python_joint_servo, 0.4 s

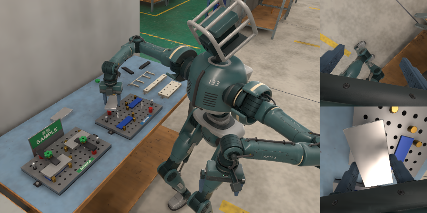R joints 85 85 -87 118 -91 88 -14, 362 -387 124, 1 1 -100, -73 68 0, 60. L joints 115 77 -107 117 99 -95 86, 373 349 195, 0 0 -100, 72 -70 0, 110. Torso joints 389. Base. Camera 893 617 941, -53 -61 -60, -78 63 5
right.servo_j([1.475, 1.477, -1.511, 2.053, -1.590, 1.534, -0.241])
right.gripper.move(0.060)
left.servo_j([2.011, 1.343, -1.863, 2.051, 1.724, -1.650, 1.498])
left.gripper.move(0.110)
torso.move(0.389)
base.move(0.000, 0.000, 0.000)

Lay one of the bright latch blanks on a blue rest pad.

right.servo_j([1.559, 1.377, -1.657, 2.214, -1.629, 1.488, 0.460])
right.gripper.move(0.050)
left.servo_j([2.022, 1.343, -1.874, 2.051, 1.726, -1.649, 1.497])
